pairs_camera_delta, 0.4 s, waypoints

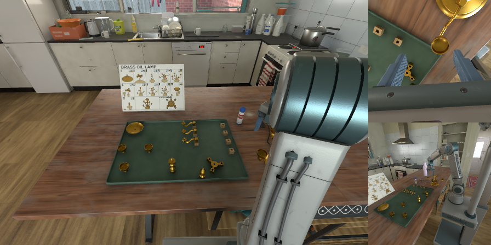R 326 44 638, -2 76 65, 62 52 -58, 72. Base. Camera 1541, 0 -76 -65

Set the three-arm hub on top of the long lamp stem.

position x=-133 y=+52 z=+41 rotation rx=+0.0 ry=+2.1 rz=+1.1 | base forward=+0 left=+0 turn_left=+0.0
